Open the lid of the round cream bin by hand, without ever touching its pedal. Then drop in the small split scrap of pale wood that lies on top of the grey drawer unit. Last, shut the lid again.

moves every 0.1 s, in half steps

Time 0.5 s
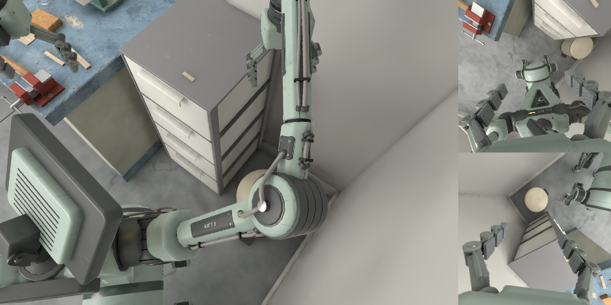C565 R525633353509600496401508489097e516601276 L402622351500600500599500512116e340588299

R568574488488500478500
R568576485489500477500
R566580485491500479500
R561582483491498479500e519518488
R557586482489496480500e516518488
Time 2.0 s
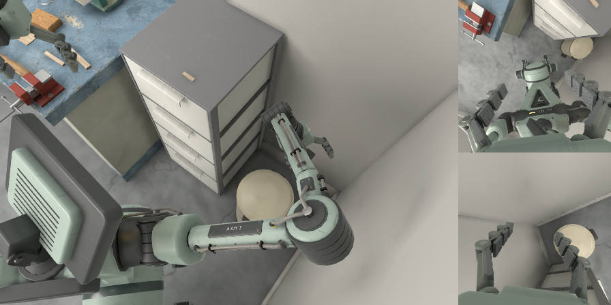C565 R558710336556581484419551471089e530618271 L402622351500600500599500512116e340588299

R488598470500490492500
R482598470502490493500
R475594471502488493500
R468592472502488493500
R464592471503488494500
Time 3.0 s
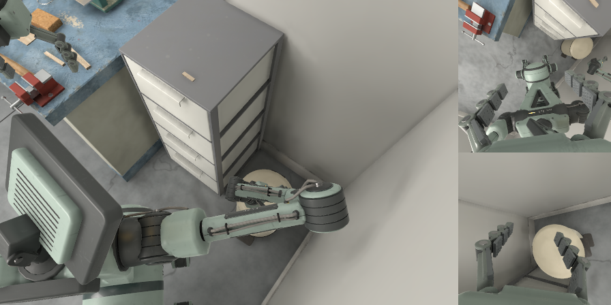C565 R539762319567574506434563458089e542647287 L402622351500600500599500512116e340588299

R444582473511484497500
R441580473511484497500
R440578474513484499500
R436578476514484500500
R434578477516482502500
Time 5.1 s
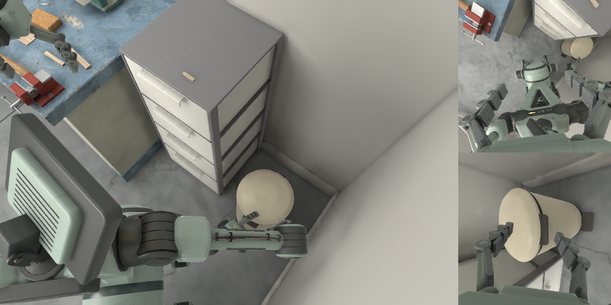C565 R515811314560567545447574460089e536706279 L402622351500600500599500512116e340588299

R526526519
R521518516
R511488509497500500500
R503454506494498497500
R503426511492494494500
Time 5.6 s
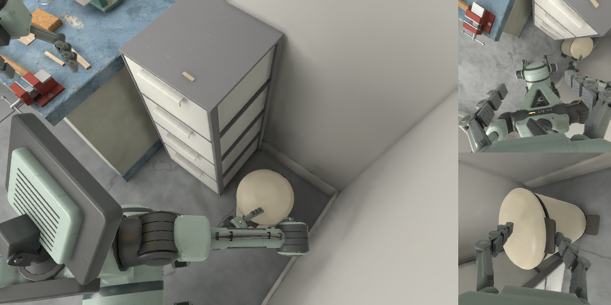C565 R520810317560567544448574457089e537703281 L402622351500600500599500512116e340588299

R508412523489494491500
R513406534489494491500
R520408542493492493500
R523410544495490494500
R523412544493490493500
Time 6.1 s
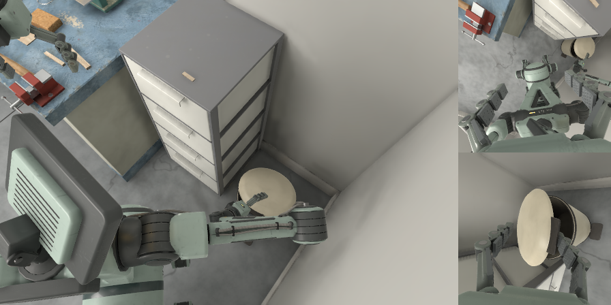C565 R523785326560568542456572446089e543681286 L402622351500600500599500512116e340588299

R524414549493492496500
R528420553493490496500
R532428560494488497500
R538436566496490498500
R543444572496490498500e493434490
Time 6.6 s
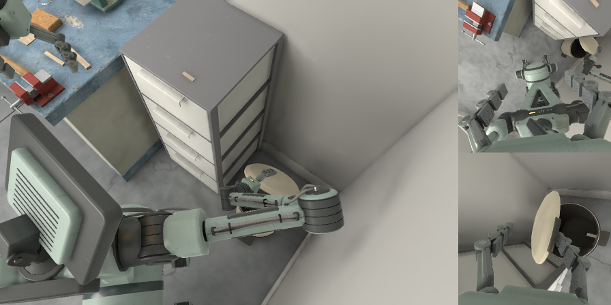C565 R531763341558570542464569437090e544656288 L402622351500600500599500512116e340588299

R546452578497488500500
R550460582499488501500
R550468582499488501500
R550474582498488504500
R547480579498490504500
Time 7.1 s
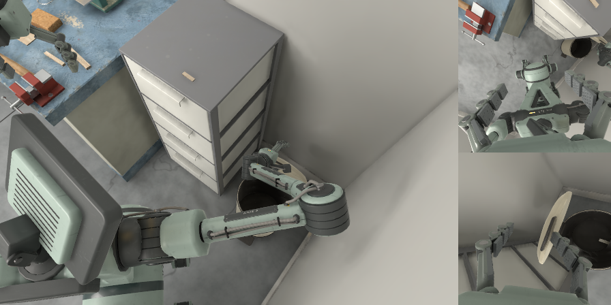C565 R544753363551573546470565431088e542645286 L402622351500600500599500512116e340588299

R539486565500492503500
R528494545501494501500
R515498522
hold
R500500500500500500500
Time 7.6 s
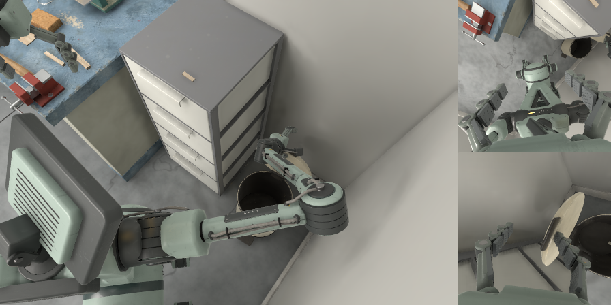C565 R551751373548574548472565429089e542647286 L402622351500600500599500512116e340588299

hold
hold
R492478491
R481452482500502500460
R474426481499510499460
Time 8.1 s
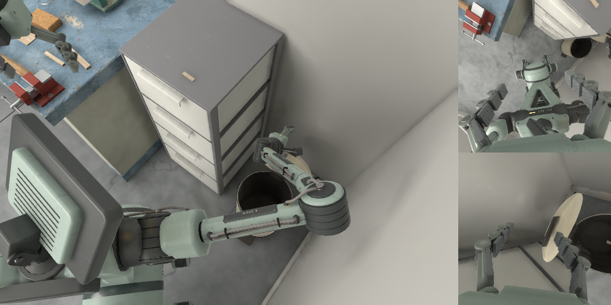C565 R549745372548574548471565429089e541641285 L402622351500600500599500512116e340588299

R471412486496522496460
R469404496494528497500
R467400503494528500500
R466400510496526501460
R463402513494524503462
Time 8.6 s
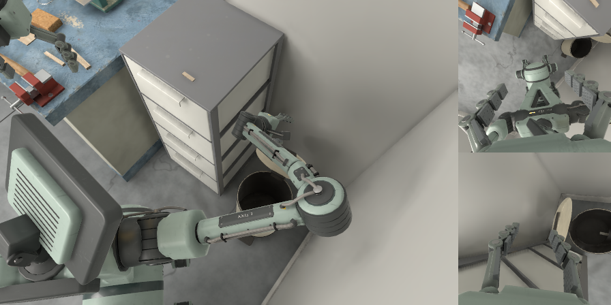C565 R540719371558574532456563436061e538633284 L402622351500600500599500512116e340588299

R460404516494522505500e498500524
R457406519496520507500e491488531
R451408521495516510500e481472538
R447412525495514513500e471454539
R441414528497510514500
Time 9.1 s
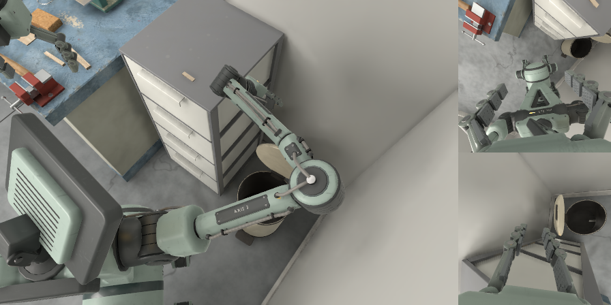C565 R527692376557580518441555442036e534627292 L402622351500600500599500512116e340588299

R437418529495508515500
R430424531495504518500
R424432533495502521500
R418438536495500521500
R413446539494496522500
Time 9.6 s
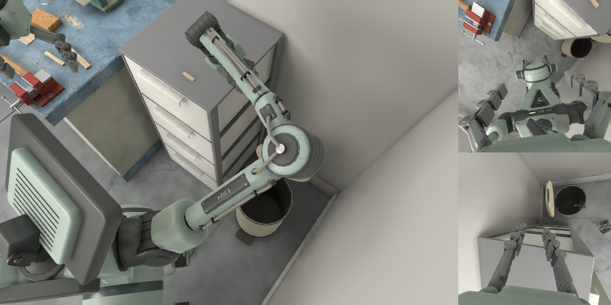C565 R506672385543590512430541442036e521613303 L402622351500600500599500512116e340588299

R408458537494492525500
R406468537494490528500
R401480538492488529500
R400490537489486529500
R414500532491486528500
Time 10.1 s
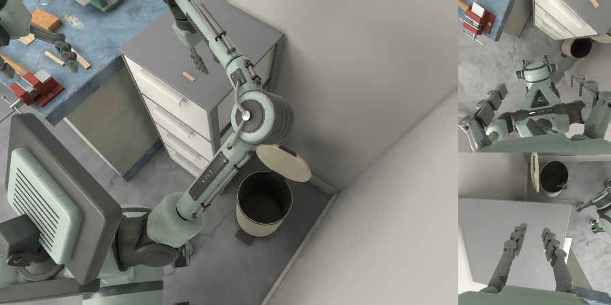C565 R479664395518598506429517432036e509608316 L402622351500600500599500512116e340588299

R430506525492488524500e490526545
R453506517494490517500e498528535
R470506512497492511500
R480504508500496508500
R486502505498498507500
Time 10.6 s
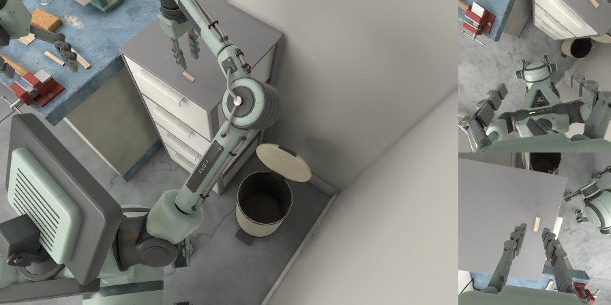C565 R467665399504600502433504426036e506613324 L402622351500600500599500512116e340588299

R490504504498498504500
R490504504498496504500
R493502501
hold
hold
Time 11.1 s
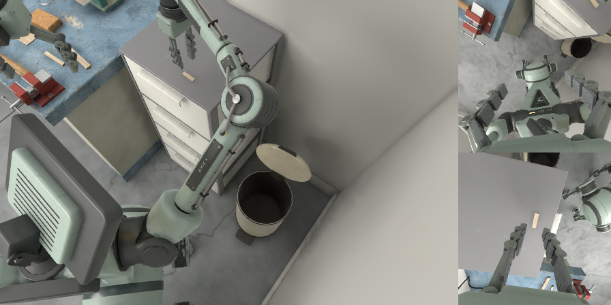C565 R464666400500600500435500424036e505613326 L402622351500600500599500512116e340588299

hold
R500516500
R497532500500498500500
R500540500
R500538500
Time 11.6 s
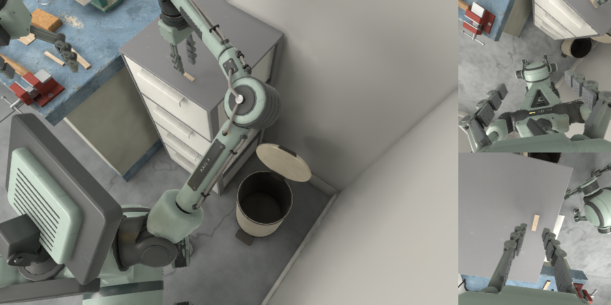C565 R464673400500600500435500424036e507615326 L402622351500600500599500512116e340588299

R500538500500498500500
R500536500
R500532500
R500524500
R500520500
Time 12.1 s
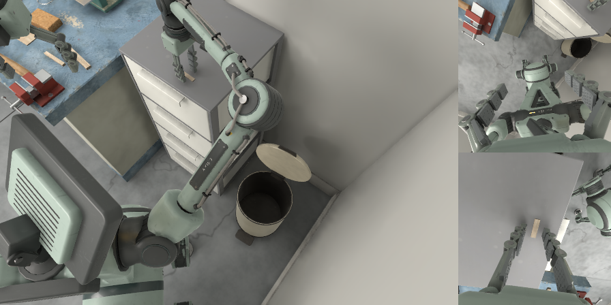C565 R464681400500600500436500423036e508618327 L402622351500600500599500512116e340588299

R500516500
hold
R500506500
R500506500500500500490
R500506500500500500490
R500506500500500500490
hold
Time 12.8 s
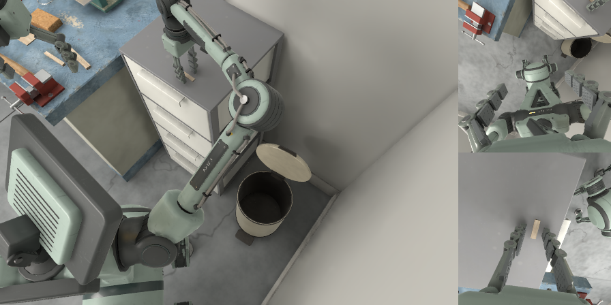C565 R464682400500600501436500423036e509618327 L402622351500600500599500512116e340588299

hold
R501506501500500500466
hold
hold
hold
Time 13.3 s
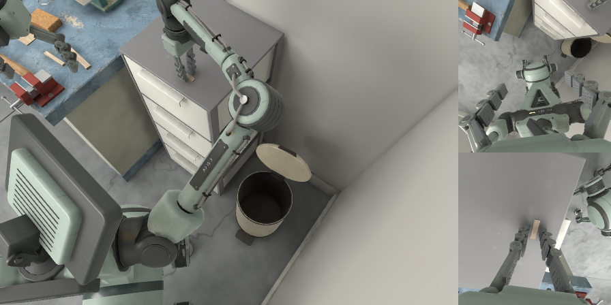C565 R464682400500600500436500423018e509618327 L402622351500600500599500512116e340588299

hold
hold
hold
hold
hold
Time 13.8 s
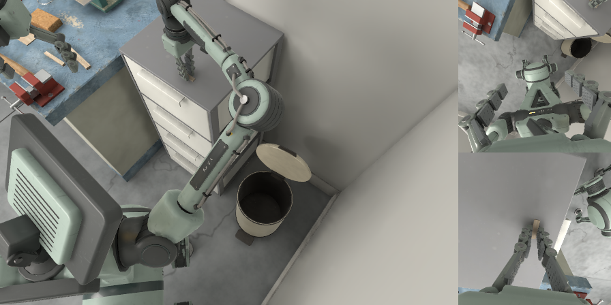C565 R464682400500600501436500423011e509618327 L402622351500600500599500512116e340588299

R514482495504498502500
R531460492508496503500
R555446489511496506500
R577448485514496506500
R592460481514494506500
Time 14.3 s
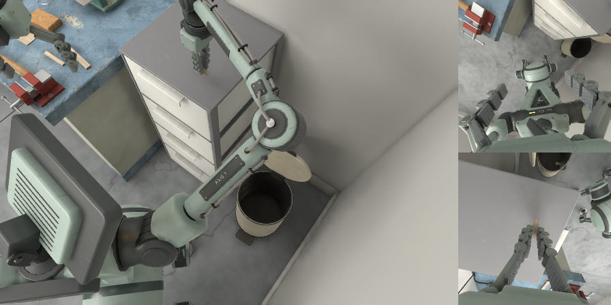C565 R478671397495599511439505421011e519620317 L402622351500600500599500512116e340588299

R598476479513494505500
R600494477511494503500
R598510473510496505500
R593528467510496505500
R587542464510496502500
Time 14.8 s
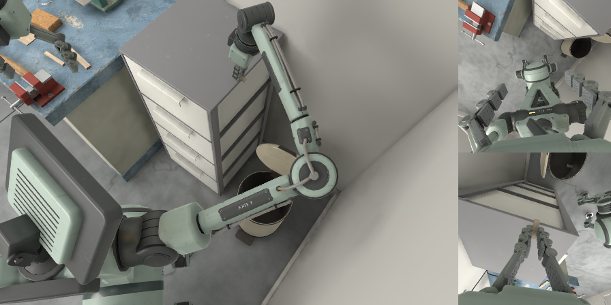C565 R505673389489597522442512419011e536637300 L402622351500600500599500512116e340588299

R580556463508496500500
R570566461507496502500
R561576459507498502500
R553582460506498500500e508640465
R545586460504498502500e494632467
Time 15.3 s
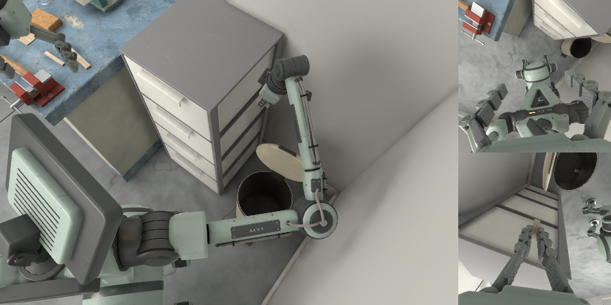C565 R523693379486594530444517419011e544673288 L402622351500600500599500512116e340588299

R541590459503498500500e483626464
R534590460504498499500e476612460
R531594460503498500500e472596450
R525596460503500500500e475568436
R521598461501500499500e475552433
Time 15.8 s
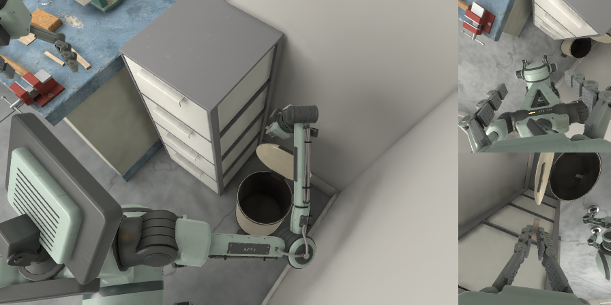C565 R531719368484593534445521419011e537703275 L402622351500600500599500512116e340588299

R518596461e471554440
R514596462501500499500e463554444
R510598463e462548445
R508598465
R508598465500502497500
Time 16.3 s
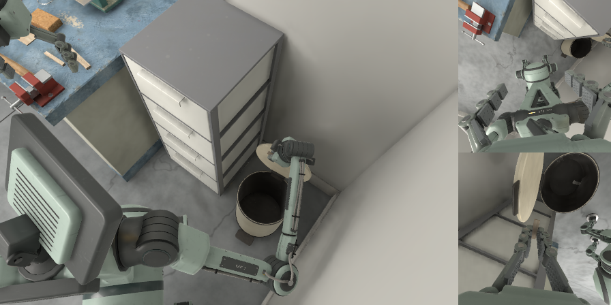C565 R535746357485592535446522419011e528716259 L402622351500600500599500512116e340588299

R505598465499502496500
R501600466
R501600469497502497500
R499600470496502496500
R498600472497502494500
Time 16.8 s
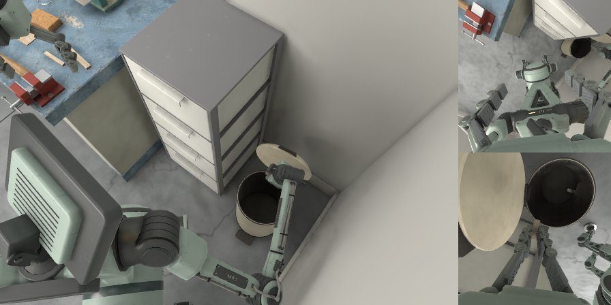C565 R535774349489594533445522419011e518724248 L402622351500600500599500512116e340588299

R497600473496504493500
R495600474495504494500
R494600479495502494500
R493596484495502494500
R495578491495504494500
